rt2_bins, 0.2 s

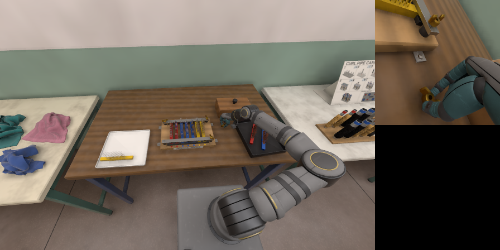R 526 -105 13, 0 0 -100, 86 51 0, 4, tips 13 27 104, 13 49 105, 5 37 60. Base. Head -4 50. Camera 17 153 636, 64 -4 -77, -7 -100 0

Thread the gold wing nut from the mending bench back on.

0 129 128 132 128 128 128 255 127 125 129 127 131 128 128 128 127 128 128 128 128 128
